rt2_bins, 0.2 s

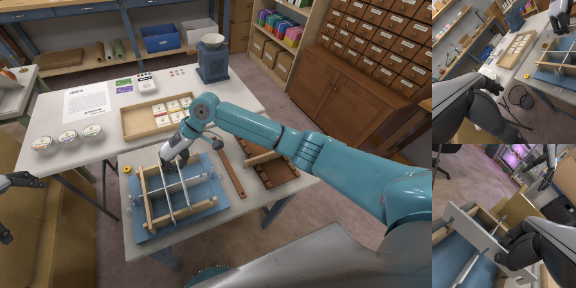R 457 -26 124, 0 0 -100, 0 100 0, 0, tips 15 39 124, 23 53 125, 6 53 125. L 413 313 218, 1 0 -100, -94 34 0, 96, tips 15 12 123, 21 -106 124, 4 -106 125. Base. Camera 133 -28 622, 58 -22 -79, -36 -93 0

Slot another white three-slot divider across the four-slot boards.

0 128 128 128 128 129 128 254 128 128 128 128 128 128 128 128 128 128 128 128 128 128 128 0 128 128 128 128 128 128 128 128 128 128 128 128
